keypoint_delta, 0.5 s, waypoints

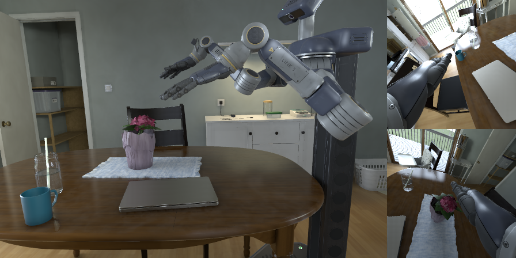R -81 -22 1232, -24 94 -26, -90 -12 41, 28, tips 56 104 75, 26 140 101, 5 154 102, -17 145 97, -40 121 87. L 12 62 706, -18 97 19, 98 16 8, 28, tips 55 -104 75, 26 -140 101, 5 -153 102, -17 -145 97, -39 -121 87. Camera 1198, 0 18 98, 100 3 0

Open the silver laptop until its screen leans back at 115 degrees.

R496495461483503520493497517t500500500i500503497m500500500r500500500l500502497 L479557507516503470528509502t500500500i500497496m500500500r500501500l499498497
